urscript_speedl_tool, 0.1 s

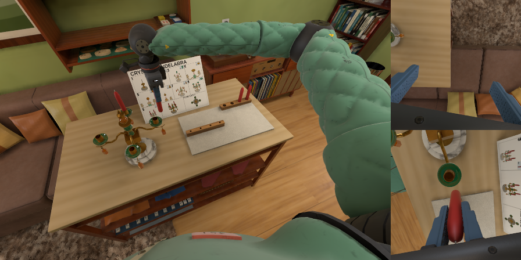R -164 400 501, -3 100 -2, -38 0 92, 19. L -719 151 288, 0 100 0, -99 0 -16, 110. Base. Head -9 50. Camera 707, -3 78 63, 100 3 0

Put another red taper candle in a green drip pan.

speedl(in_tool([0.086, -0.019, 0.008, 0.00, 0.00, 0.00]), a=5) # right
rq_move(255) # right
speedl(in_tool([0.003, 0.004, -0.002, 0.00, 0.00, 0.00]), a=5) # left
rq_move(0) # left
set_base([0.000, 0.000, 0.00])
set_head([0.00, 0.00])
